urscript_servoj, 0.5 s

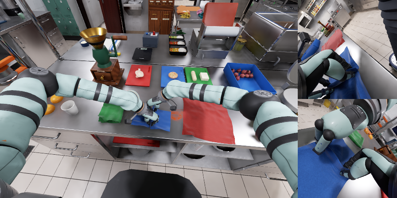R joints 76 29 -85 74 121 -47 -34, 482 28 875, 0 1 -100, -1 100 1, 0, tips 12 28 105, 17 41 105, 3 41 105. L joints 81 44 -100 102 104 -28 -18, 397 24 875, -1 -1 -100, -2 100 -1, 1, tips 12 -27 105, 17 -39 104, 4 -41 105. Torso joints 299. Base. Head 6 46. Camera 110 8 1424, 64 7 -77, 10 -100 -1
servoj([1.3217, 0.5130, -1.4905, 1.2855, 2.1175, -0.8158, -0.5985]) # right
rq_move(255) # right
set_thumb([0.012, 0.028, 0.105]) # right
set_index([0.017, 0.041, 0.105]) # right
set_middle([0.003, 0.041, 0.105]) # right
servoj([1.4138, 0.7720, -1.7488, 1.7833, 1.8079, -0.4888, -0.3154]) # left
rq_move(253) # left
set_thumb([0.012, -0.027, 0.105]) # left
set_index([0.017, -0.039, 0.104]) # left
set_middle([0.004, -0.041, 0.105]) # left
set_torso([0.299])
set_base([0.000, 0.000, 0.0000])
set_head([0.0982, 0.7995])

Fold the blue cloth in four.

servoj([1.3375, 0.5690, -1.4155, 1.3592, 2.1582, -0.8289, -0.5990]) # right
set_thumb([0.014, 0.047, 0.098]) # right
set_index([0.016, 0.028, 0.099]) # right
set_middle([0.004, 0.036, 0.103]) # right
servoj([1.5761, 0.8018, -1.7815, 1.8622, 1.8349, -0.6144, -0.1448]) # left
rq_move(255) # left
set_thumb([0.014, -0.045, 0.099]) # left
set_index([0.016, -0.029, 0.100]) # left
set_middle([0.004, -0.035, 0.102]) # left
set_head([0.1002, 0.7989])
